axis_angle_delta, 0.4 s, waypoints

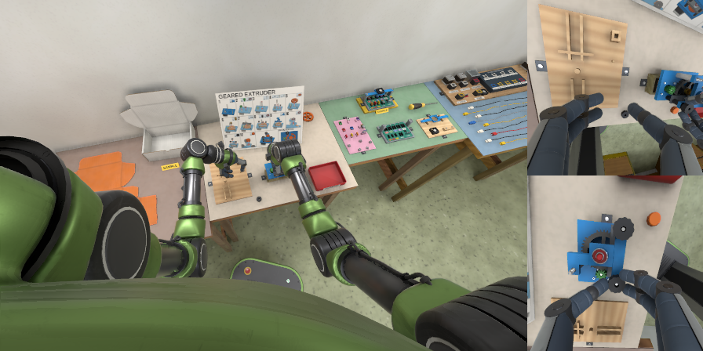R 554 64 117, -3 -3 -100, -79 -62 4, 15, tips 0 -16 144, 12 14 145, -12 16 146. L 494 227 136, 11 -22 -97, 44 -87 24, 33, tips 0 26 146, 12 -24 146, -12 -25 146. Base. Head 13 63. Camera 96 15 964, 44 10 -89, 22 -98 0

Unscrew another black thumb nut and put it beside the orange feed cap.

right position: -0.1 0.0 0.0; rotation: -0.01 0.00 1.00 34.9; gripper: 0.0; thumb: 0.0 0.9 -0.3; index: 0.0 -0.6 -0.2; middle: 0.0 -0.9 -0.3
left position: 0.0 0.0 0.0; thumb: 0.0 0.0 0.0; index: 0.0 0.1 0.0; middle: 0.0 0.1 0.0
base: 0.0 0.0 0.0
